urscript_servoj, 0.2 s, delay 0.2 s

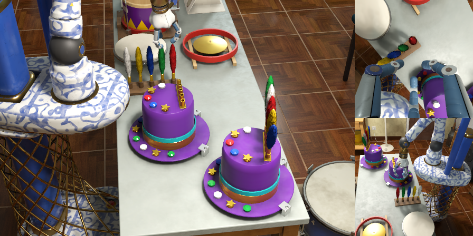R joints -83 13 -43 126 29 38 69, 308 295 259, 1 22 -98, 66 -73 -16, 42, tips 0 -33 147, 24 14 146, -24 13 146. Torso joints 587. Base. Camera 685 -1323 1260, -16 75 -64, 98 19 -2
servoj([-1.4566, 0.2277, -0.7451, 2.2052, 0.5080, 0.6711, 1.2001])
rq_move(179)
set_thumb([0.000, -0.033, 0.147])
set_index([0.024, 0.014, 0.146])
set_middle([-0.024, 0.013, 0.146])
set_torso([0.587])
set_base([0.000, 0.000, 0.0000])

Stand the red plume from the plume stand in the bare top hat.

servoj([-1.5082, 0.5023, -0.7443, 1.9015, 0.4715, 0.8833, 1.4414])
set_thumb([0.000, -0.029, 0.147])
set_index([0.025, 0.015, 0.147])
set_middle([-0.025, 0.014, 0.147])
set_base([0.000, 0.000, 0.0004])
